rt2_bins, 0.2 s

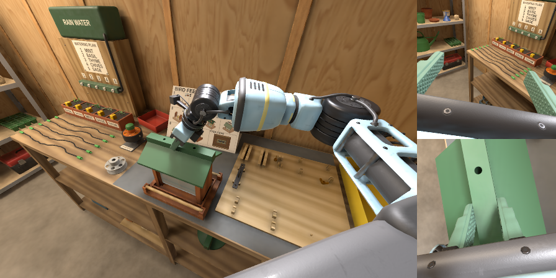R 540 -41 237, 35 41 -84, 76 -65 1, 30. L 285 556 436, 98 19 -9, 17 -97 -17, 110. Base. Head -16 38. Camera 99 -24 592, 76 -22 -62, -28 -96 0

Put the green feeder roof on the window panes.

0 128 128 125 128 128 128 255 128 128 128 128 128 128 0 128 128 128 128 128
